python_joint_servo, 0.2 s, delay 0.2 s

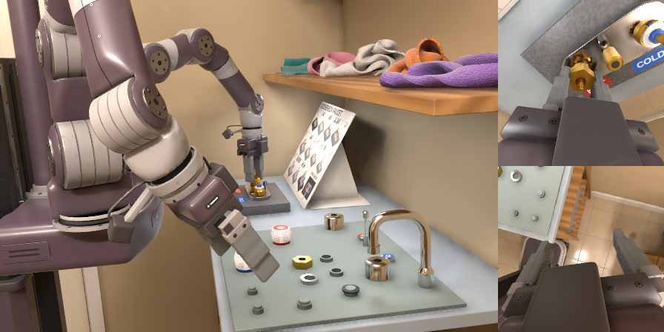R joints 68 2 23 124 51 46 -134, 276 -392 187, 50 23 -83, 43 -90 1, 94. L joints 42 35 30 71 0 44 -87, 399 502 71, -1 0 -100, -71 -70 0, 35. Torso joints 715. Base. Camera 230 -970 423, 10 97 -21, 99 -12 -6
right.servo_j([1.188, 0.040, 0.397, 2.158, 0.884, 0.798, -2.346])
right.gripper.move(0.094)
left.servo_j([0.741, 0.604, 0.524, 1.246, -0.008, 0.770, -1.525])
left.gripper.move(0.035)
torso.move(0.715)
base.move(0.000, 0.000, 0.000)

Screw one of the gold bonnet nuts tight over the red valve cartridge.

right.servo_j([1.188, 0.041, 0.397, 2.157, 0.884, 0.798, -2.346])
left.servo_j([0.742, 0.604, 0.522, 1.251, 0.001, 0.768, -2.415])
left.gripper.move(0.023)
